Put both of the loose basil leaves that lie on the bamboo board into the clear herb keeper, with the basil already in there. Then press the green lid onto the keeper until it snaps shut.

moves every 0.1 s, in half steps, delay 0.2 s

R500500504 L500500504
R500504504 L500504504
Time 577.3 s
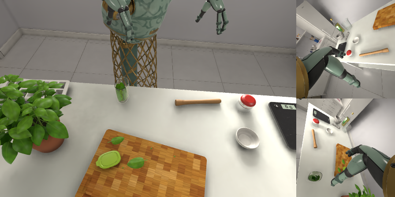C553 R483567361500600500567500426081t513490603i518589604m503590605e495533420 L560582400500600500432500574081t513510603i518411604m503411605e568541469

R500516504e500520496 L500518504e500520496
R501532502e500538496 L501534504e500538496
R501546502e503544497 L501546504e500546496
R501550504e505544496 L501550502e502544495
R500546504e503542497 L499546503e503544497
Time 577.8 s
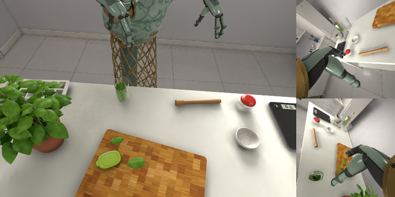C553 R483573361500600500567500426081t513490603i518589604m503590605e495537420 L560588400500600500432500574081t513510603i518411604m503411605e568545469

R500540504e501540497 L500540504e501542497
R500536504e501540497 L500536504e501540497
R500536504e500540496 L500536504e501540497
R500532504e500540496 L500534504e499540498
R500522504e499536496 L500522504e497536497
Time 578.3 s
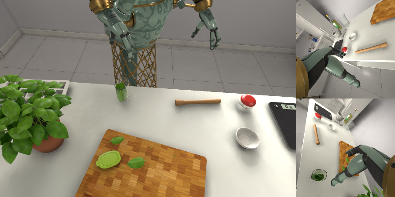C553 R483585361500600500567500426081t513490603i518589604m503590605e495548420 L560600400500600500432500574081t513510603i518411604m503411605e568556469

hold
hold
hold
R501500502
hold
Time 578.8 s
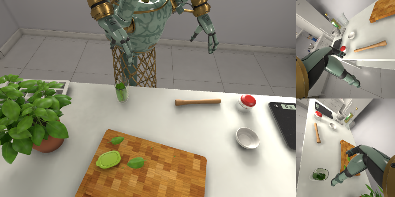C553 R483589361500600500567500426081t513490603i518589604m503590605e495555420 L560604400500600500432500574081t513510603i518411604m503411605e568563469

hold
Ri499500500m500489500
R500500504i497500500m500467492
Ri496500500m501452473
Ri496500500m502460461
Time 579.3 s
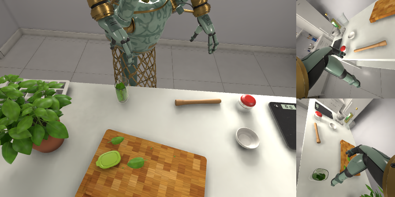C553 R483589361500600500567500426081t513490603i517589604m503584605e495555420 L560604400500600500432500574081t513510603i518411604m503411605e568563469

Rm502479466
Rm501494481
hold
hold
R515512477494500507500t500506501i500493501m500500499
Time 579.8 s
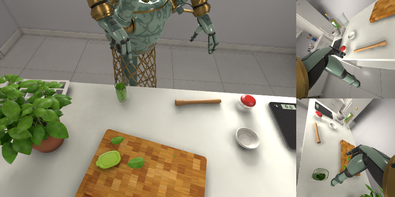C553 R483589361500600500567500426060t513490603i513588604m505537564e495555420 L560604400500600500432500574081t513510603i518411604m503411605e568563469

R532524449487502516500t500511501i500488501
R543530432484504521500t500514501i500488501e532524477
R545534423481504522500t500504501i500499500e522520479
R547536420479502523500t500514500i500490500m500500498e522524474
R547538420479502523500t500504500i500499499m500499500e530534465
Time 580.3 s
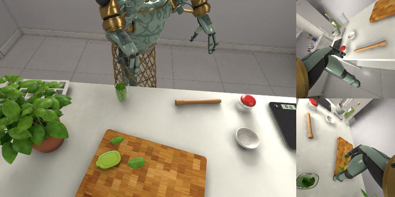C553 R490594348488599492566502425042t513501605i513575606m505537563e500558416 L560604400500600500432500574081t513510603i518411604m503411605e568563469

R545540421479504523500t500501499i500501499m500499500
R545544423479504523500t500498499i500505499m500500501
R546548425480502520500t500510499i500492500m500500499
R544552425480502520500t500501500i500498500m500501500
R542556426480502520500t500506500i500494500m500500499
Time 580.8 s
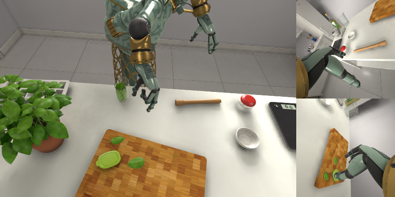C553 R502606325465590475563503423038t513505604i513575606m505536562e508568407 L560604400500600500432500574081t513510603i518411604m503411605e568562469

R539556429482502520500t500494500i500503499m500500501
R532548445485502516500
R524536461487500511500t500495500
R513518482491500505500i500502500 L500500504
R502504499
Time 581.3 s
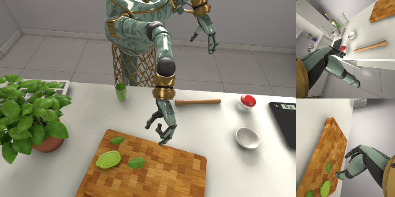C553 R512620305449578464561503421035t513506604i513572605m505536563e511587394 L560604399500600500432500574081t513510603i518411604m503411605e568562469

hold
hold
hold
hold
hold
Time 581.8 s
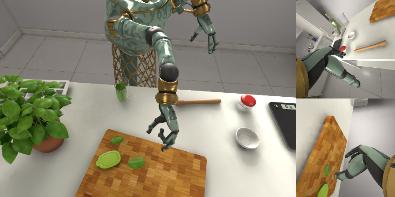C553 R513621304448577462561501421037t513505604i513574605m505536563e510590392 L560604400500600500432500574081t513510603i518411604m503411605e568562469

hold
R497498508
R496498512
hold
hold
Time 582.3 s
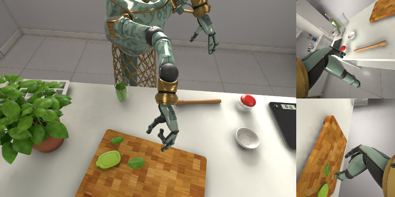C553 R512621304448577462561502421038t513505604i513574605m505536563e510590392 L560604400500600500432500574081t513510603i518411604m503411605e568562469

hold
hold
R483516496500504500500t500501500i500498500
R471532485500510500500t500509500i500491500m500500499
R466538479500512500500t500504500i500496500
R466540479500512500500t500508500i500492500
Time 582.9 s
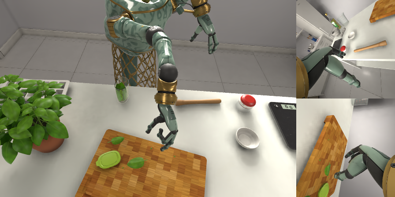C553 R511623303448577463560502420037t513505604i513573605m505536563e510591391 L560604400500600500432500574081t513510603i518411604m503411605e568562469

R468540482500512500500t500499500i500501500
R471538485498510501500t500499500m500500501
R478536493t500498500
R485532501
R491518505
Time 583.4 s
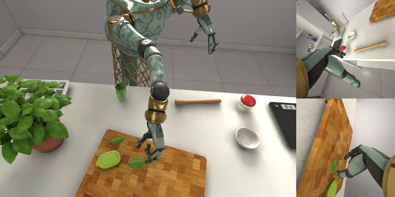C553 R503634296443576469550502414029t513510605i513567605m505536562e503600383 L560604399500600500432500574081t513510603i518411604m503411605e568562469

R497504508500500500500
R497500510
hold
hold
hold
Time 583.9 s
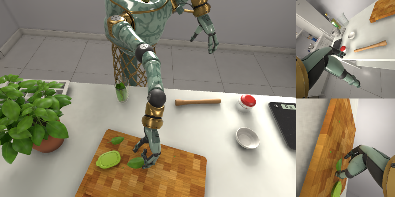C553 R501638295443576469550502413030t513510605i513569605m505536563e502602382 L560604400500600500432500574081t513510603i518411604m503411605e568562469

hold
hold
R498498511
hold
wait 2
R497500508
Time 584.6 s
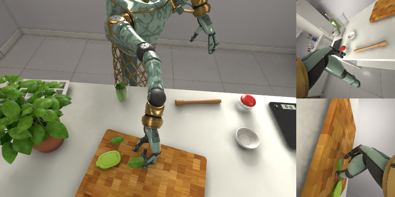C553 R501638295443576469550502413030t513510605i513569605m505536563e502602383 L560604400500600500432500574081t513510603i518411604m503411605e568562469

R497504508
R497508508
R497510510
R497508510
R499508509
R498510507
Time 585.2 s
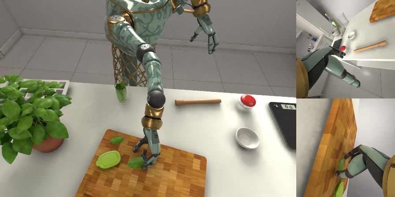C553 R501640295443576469550502413030t513510605i513569605m505536563e502603383 L560604399500600500432500574081t513510603i518411604m503411605e568562469

R497498508
hold
hold
hold
hold
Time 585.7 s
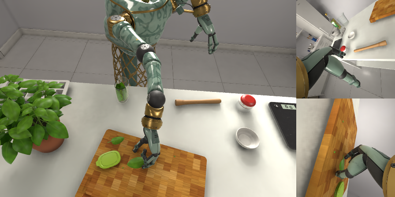C553 R501641296443576469550502413030t513510605i512568605m505536563e502603383 L560604399500600500432500574081t513510603i518411604m503411605e568562469

hold
Rt500506500i501495500
R498498505499502498500t500512500i500488500
Rt500512500i500488500
Rt500511500i500488500
Rt500501500i500498500
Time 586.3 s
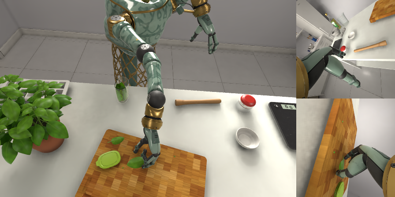C553 R501641295444577469549501413023t513515605i513565605m505536563e502603382 L560604400500600500432500574081t513510603i518411604m503411605e568562469

Rt501504499i501495499m500500498
Rt501504499i501496499m500500497
hold
R497498510m500500497
Rt500501500
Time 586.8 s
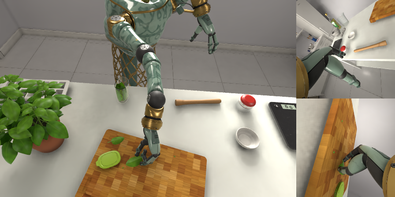C553 R501641295444577469549501413008t513524604i513554605m505536561e502603382 L560604400500600500432500574081t513510603i518411604m503411605e568562469

Rt500501500i500499500m500500498
Ri500499500
Ri500499500
Rt500501500i500499500
Rt500502500i500499500
Ri500498500
Rm500500499
Rt500502500i500498500
Rt500502499i500498499
R498496507t500503499i500498499
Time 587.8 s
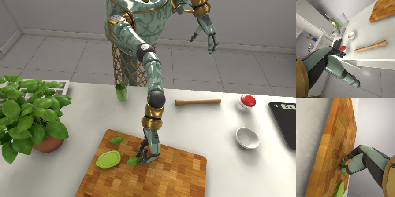C553 R501641295444577469549501413002t513528604i514550604m505536558e502603383 L560604400500600500432500574081t513510603i518411604m503411605e568562469

R497484508i500498499
R497472510m500501499
R499464509
R497462510i500499500
R497476510t500501500
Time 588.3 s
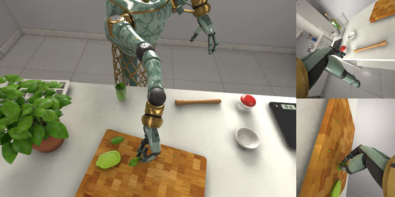C553 R501636295444577469549501413000t514531603i514547604m505537556e502602383 L560604399500600500432500574081t513510603i518411604m503411605e568562469

Ri500499500
Ri500499500m500500499
Rt500501500
Ri500498500
Rt499502500
R496494512
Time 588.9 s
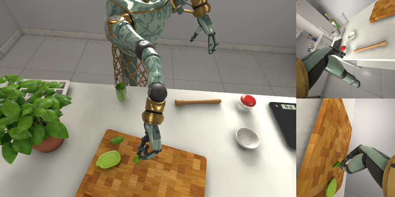C553 R501632295444577469549501413000t514532603i514546604m505537555e501599382 L560604399500600500432500574081t513510603i518411604m503411605e568562469

R491472523501500497500t500502499i501498499m500500499
R486448537504498494500t500503499i500497499
R480440559509498484500
R472446577512496474500t500504499i500496499m500500499
R466456586515496471500
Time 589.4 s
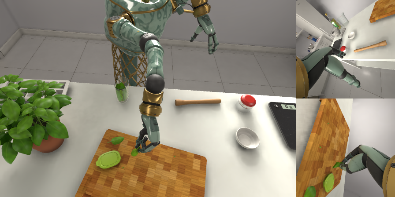C553 R499625300447580471550501413000t513533603i514545604m506537554e505594386 L560604399500600500432500574081t513510603i518411604m503411605e568562469

R465466588516496470500
R468472589516494470500
R468476589516494470500
R466480590518496468500m500501499
R465480593518496468500e460448535
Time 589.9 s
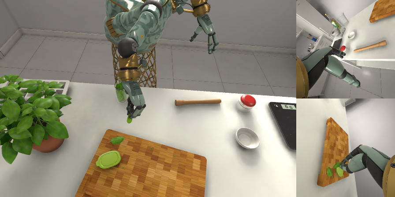C553 R491615324473594480554498416000t513533603i514545604m506537553e506571401 L560604400500600500432500574081t513510603i518411604m503411605e568562469

R466482590516496470500e457454534
R466486590517496472500
R466494586517496472500
R469502580517496472500
R473506568515496477500e470484505
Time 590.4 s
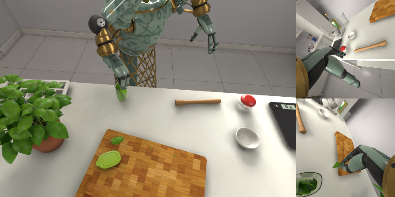C553 R483611348503600494557493418000t513533603i514545604m506538553e495557412 L560604400500600500432500574081t513510603i518411604m503411605e568562469

R479508553511496483500e485496495
R488506530507498491500e495500491
hold
hold
hold
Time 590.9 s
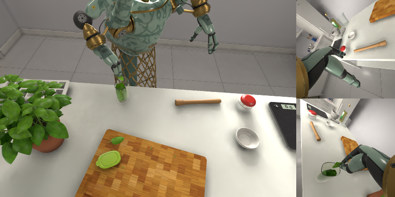C553 R478612362519598503558491419000t513533603i514545604m506538553e488553415 L560604400500600500432500574081t513510603i518411604m503411605e568563469

hold
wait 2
R501500502
R501500497
hold
hold
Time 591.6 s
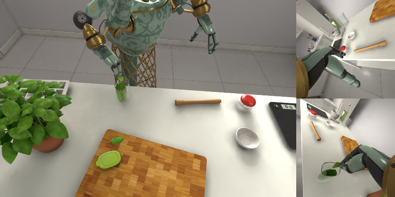C553 R478612362519598503558491419000t513533603i514545604m506538553e488553414 L560604400500600500432500574081t513510603i518411604m503411605e568562469

hold
R503522507t500507498i501493498m500499501e511510485
R506544510t502516493i503485493e520516473
R505546509t503524488i505477487e513514473
R505542509t503525487i505477486
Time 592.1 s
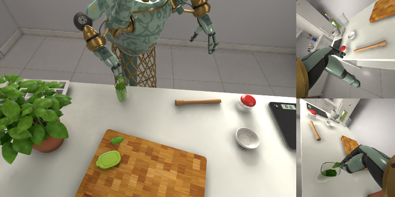C553 R479614362519598503558491419000t513533603i514545604m506538553e489554413 L560604400500600500432500574081t513510603i518411604m503411605e568562469

R504536509
R501530508i505477487
R502516506t502517492i503484492m500500502
Rt500503498i500498498m500498503
Rt500493501i499508501m500500505
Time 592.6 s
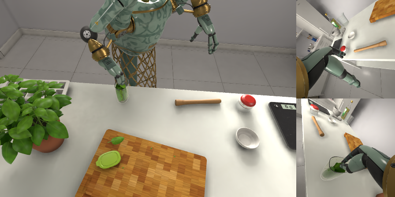C553 R480626363519598503558491419000t513534603i514544604m506537553e490556408 L560604400500600500432500574081t513510603i518411604m503411605e568562469

Rt499491501i498510501m500500504
Rt500490502i499510502m500500503
Rt500495501i500504501m500500502
Ri500501500m500500502
Ri500499500
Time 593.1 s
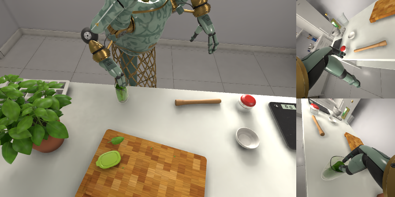C553 R480626363519598503558491419006t513526604i513553605m506537559e490557407 L560604400500600500432500574081t513510603i518411604m503411605e568562469

Rm500500502
hold
hold
hold
hold
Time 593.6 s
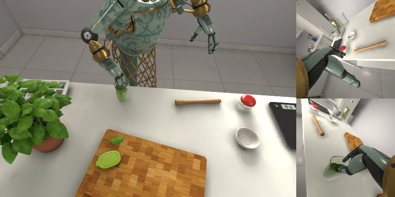C553 R480626363519598503558491419008t513524604i513554605m506536562e490557407 L560604400500600500432500574081t513510603i518411604m503411605e568562469

R499480503t500498500i500503500
R498460501t500496500i500504500
R499448485499504503500t500488500i500512500
R502448465500508504500
R502464437500512506500
R499486415499516509500
